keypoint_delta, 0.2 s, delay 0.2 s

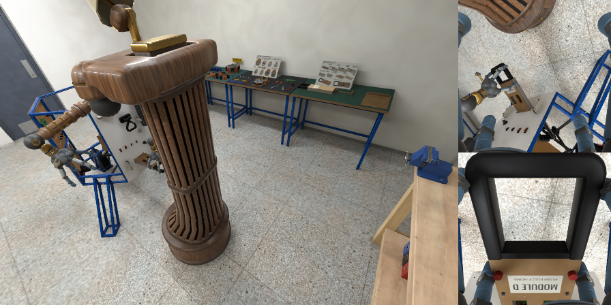R -760 1206 1426, -3 100 2, -96 -3 -29, 183, tips 0 -105 179, 99 8 181, 8 97 181, -95 -7 182. L -977 773 911, 37 91 19, -23 29 -93, 195, tips 0 110 179, 110 0 179, 0 -110 179, -110 0 179. Base. Camera 1759, -4 61 79, 100 7 0

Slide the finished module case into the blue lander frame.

R475497513484499496513500507t504529505i465469502m469463500r537529500 L500500500 B500500500
